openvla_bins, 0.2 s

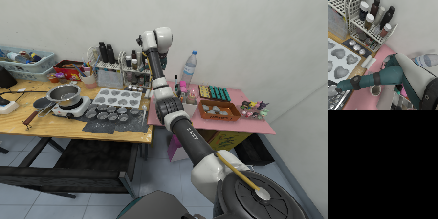R -52 -204 662, -15 82 55, -2 -56 83, 96, tips 95 -23 82, 20 42 63, 2 136 116, -12 104 122, -21 37 55. Base. Head -38 36. Camera 543, 13 -69 -72

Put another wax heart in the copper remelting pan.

160 121 133 125 148 150 254 128 128 128 128 128 128 130 128 128 128 128 128 128 128 128 128 128 128 128 128
